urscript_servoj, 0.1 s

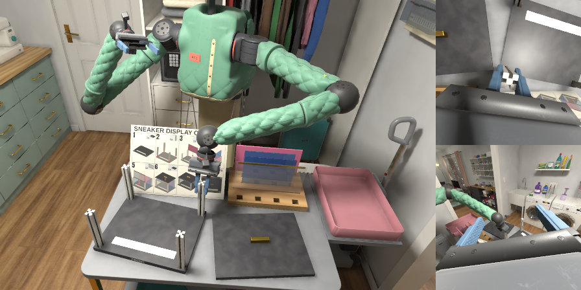R joints 45 31 -16 144 -119 66 9, 575 -62 1403, 55 84 -7, 83 -52 20, 110. L joints 93 55 -109 116 -120 68 78, 757 267 981, 38 5 -92, 14 -99 0, 24. Torso joints 763. Base. Camera 1466 571 1767, -76 -27 -59, -37 93 5
servoj([0.7799, 0.5455, -0.2876, 2.5121, -2.0739, 1.1577, 0.1522]) # right
rq_move(0) # right
servoj([1.6169, 0.9530, -1.8985, 2.0310, -2.0895, 1.1844, 1.3644]) # left
rq_move(199) # left
set_torso([0.763])
set_base([0.000, 0.000, 0.0000])

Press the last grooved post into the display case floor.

servoj([0.7783, 0.5456, -0.2878, 2.5115, -2.0740, 1.1567, 0.1508]) # right
servoj([1.6149, 0.9538, -1.8983, 2.0306, -2.0925, 1.1815, 1.3667]) # left
rq_move(146) # left
set_base([0.000, 0.000, -0.0003])
